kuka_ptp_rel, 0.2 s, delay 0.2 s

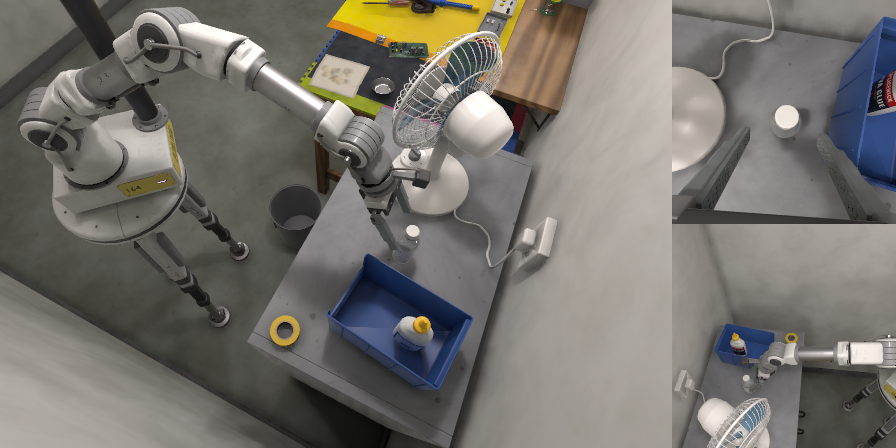R joints -75 54 -36 61 34 48 171, 428 608 129, 29 33 -90, 75 -66 0, 80. Torso joints 315. Camera 702 364 810, -42 16 -89, 33 94 1

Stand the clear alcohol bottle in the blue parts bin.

PTP_REL {A1 1.14, A2 2.84, A3 0.46, A4 -3.09, A5 0.29, A6 -0.09, A7 0.59}
